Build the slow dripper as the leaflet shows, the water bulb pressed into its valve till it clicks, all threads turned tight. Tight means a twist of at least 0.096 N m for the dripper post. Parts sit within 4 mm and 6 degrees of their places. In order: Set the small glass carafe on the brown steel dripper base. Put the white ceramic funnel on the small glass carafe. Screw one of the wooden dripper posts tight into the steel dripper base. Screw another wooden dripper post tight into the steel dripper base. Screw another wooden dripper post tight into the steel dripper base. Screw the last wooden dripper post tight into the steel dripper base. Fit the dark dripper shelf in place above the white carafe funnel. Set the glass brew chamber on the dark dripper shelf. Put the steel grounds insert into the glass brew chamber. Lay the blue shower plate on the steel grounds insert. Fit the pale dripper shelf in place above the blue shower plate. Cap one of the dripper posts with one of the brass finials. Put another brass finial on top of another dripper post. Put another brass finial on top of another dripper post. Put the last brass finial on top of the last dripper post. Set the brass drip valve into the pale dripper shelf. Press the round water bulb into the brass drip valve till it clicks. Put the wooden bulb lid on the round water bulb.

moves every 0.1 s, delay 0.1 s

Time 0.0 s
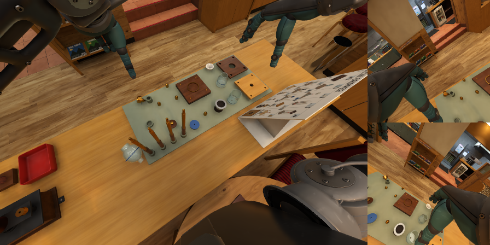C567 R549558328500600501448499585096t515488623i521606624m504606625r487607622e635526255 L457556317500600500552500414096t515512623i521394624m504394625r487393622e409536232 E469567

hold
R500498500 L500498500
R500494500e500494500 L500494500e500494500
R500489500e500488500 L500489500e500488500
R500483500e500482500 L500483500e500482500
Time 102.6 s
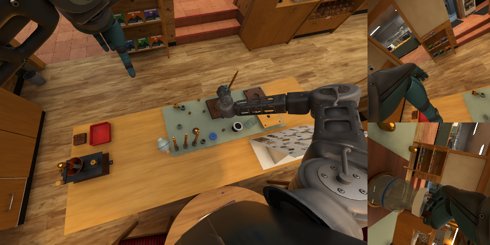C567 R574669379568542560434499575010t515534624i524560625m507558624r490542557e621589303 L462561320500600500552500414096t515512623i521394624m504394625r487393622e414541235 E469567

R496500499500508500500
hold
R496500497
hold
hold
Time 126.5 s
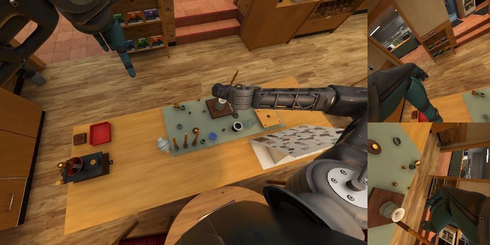C567 R553638352543568560411523538030t515524624i524570626m506570625r490540566e636573290 L462561320500600500552500414096t515512623i521394624m504394625r487393622e414541235 E469567

R478468466481477502500
R478473464480478502500
R477478463480478502500
R475484462480477502500
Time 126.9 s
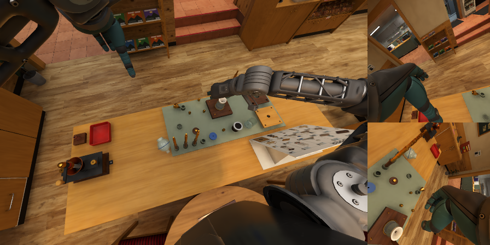C567 R543625337523584550404526501030t515524624i524570626m506570625r490540566e639570286 L462561320500600500552500414096t515512623i521394624m504394625r487393622e414541235 E469567

R474489461480477502500
R473494460480478502500
R472499459480478502500
R471505458480478502500e477506528
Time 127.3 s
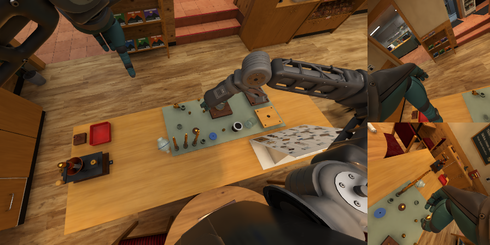C567 R532620319507595530409519463030t515524624i524570626m506570625r490540566e634571292 L462561320500600500552500414096t515512623i521394624m504394625r487393622e414541235 E469567

R472508458481479502500e474506528
R476508465485483501500e476506524
R483507475489487501500
R491504486494493501500
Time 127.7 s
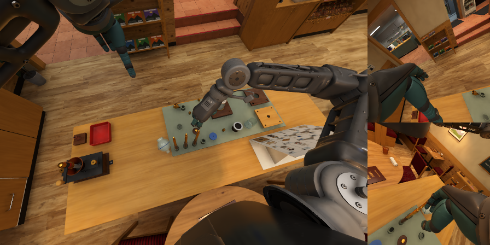C567 R520623301500600505424503435030t515524624i524570626m506570625r490540566e624574303 L462561320500600500552500414096t515512623i521394624m504394625r487393622e414541235 E469567

hold
hold
hold
hold
